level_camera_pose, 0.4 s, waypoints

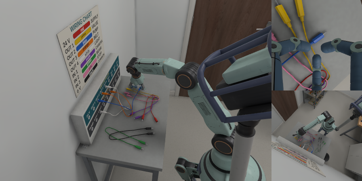R 10 788 985, 12 92 37, 97 -18 15, 21, tips 0 -21 132, 15 9 132, -15 9 132. Base. Camera 829, -1 64 77, 100 2 0
R503697496512592537597482515021t500500500i500500500m500500500 B500500500

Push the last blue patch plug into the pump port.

R504703502513592536597482513022t500502500i502501501m498501501
